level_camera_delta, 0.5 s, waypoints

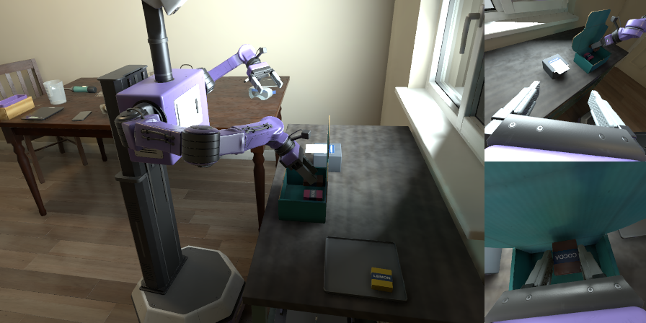R 194 625 1070, 64 76 -12, -18 0 -98, 49. L 93 462 1571, 46 56 -69, -84 2 -54, 94. Base. Camera 746, -3 46 89, 100 6 0

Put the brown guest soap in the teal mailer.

R503506507500501500497 L499499499500500500500 B500500500
